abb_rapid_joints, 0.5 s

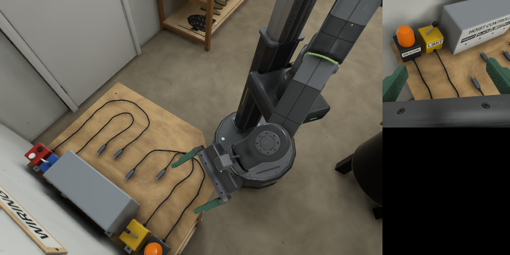R joints 50 32 95 -82 30 -92, 369 -560 190, 3 -81 -58, -95 -20 23, 110. Torso joints 438. Base. Camera 508 -586 733, -47 13 -87, 28 96 -1
MoveAbsJ [50.3,32.5,95.0,-82.1,30.2,-91.5], vmax, fine, tool0;
g_MoveTo 110.0;
Set_torso [438.0];
Set_base [0.0,0.0,0.0];

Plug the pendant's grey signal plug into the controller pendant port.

MoveAbsJ [70.1,40.6,88.6,-84.0,1.2,-103.6], vmax, fine, tool0;
Set_base [-0.1,-0.1,0.0];
